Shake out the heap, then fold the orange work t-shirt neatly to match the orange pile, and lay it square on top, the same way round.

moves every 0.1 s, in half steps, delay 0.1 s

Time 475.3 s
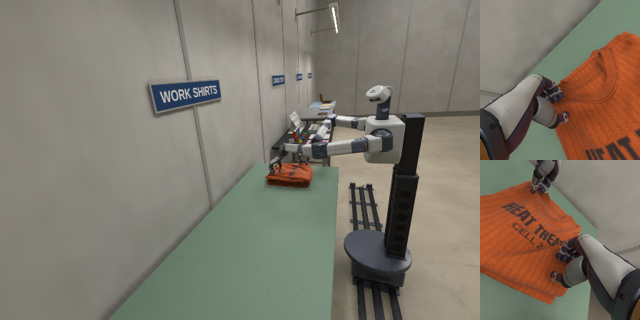C519 R611673673500600500405500532031t515524625i521570625m504570625r488570622l472572609e687600726 L552674651509599495587490452031t515476624i521430625m504431625r487430622l473428609e609611569

R500516500e496502496 L500514500e500500504
hold
L500502500
hold
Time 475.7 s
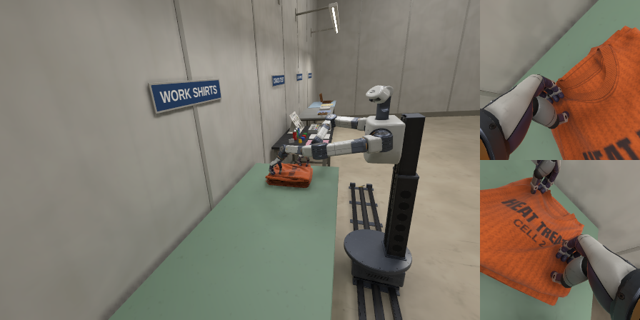C519 R611675673500600500405500532031t515524625i521570625m504570625r488570622l472572609e687600726 L552676651509599495587490452031t515476624i521430625m504431625r487430622l473428609e609611569

hold
hold
R502502500 L498500500
R504502500 L496502498
R506504499 L496502498
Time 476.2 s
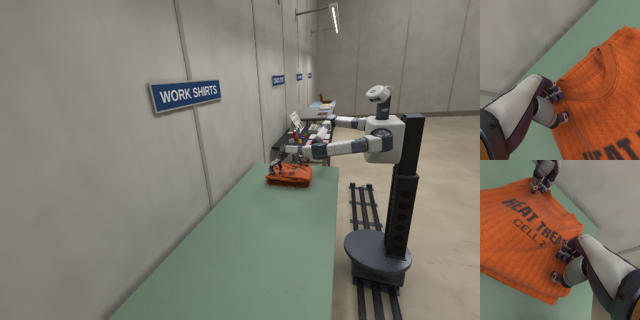C519 R612675673500600500405500532031t515524625i521570625m504570625r488570622l472572609e687600726 L552676651509599495587490452031t515476624i521430625m504431625r487430622l473428609e609612569

R506504499 L494504497
R508504499 L493504495
R510502499 L493502495
R510502499 L493500495
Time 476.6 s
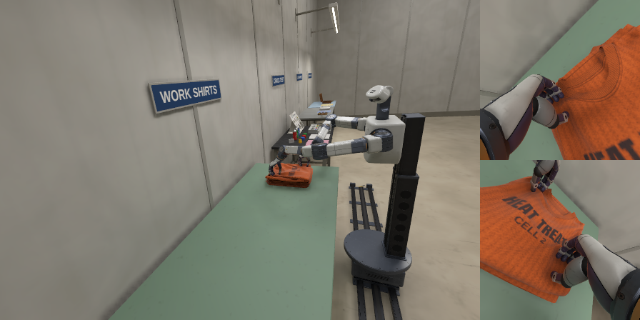C519 R613676673500600500405500532031t515524625i521570625m504570626r488570622l472572609e688601726 L551677650509599495587490452031t515476624i521430625m504431625r487430622l473428609e609612569

R510500499 L494500497
R510500499 L494502497
R508500499m499499500 L494502497
R508502499 L493500495
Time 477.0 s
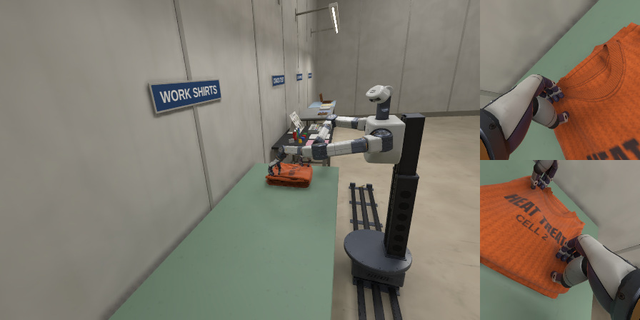C519 R615676673500600500405500532031t515524625i521570625m504570626r488570622l472572609e689601727 L550677649509599495587490452031t515476624i521430625m504431625r487430622l473428609e609612569

R510502499 L493500495
R510502499m500499499 L493500495m499499500
R510502499i500499500 L495502494
R508502499 L496500496t501499501
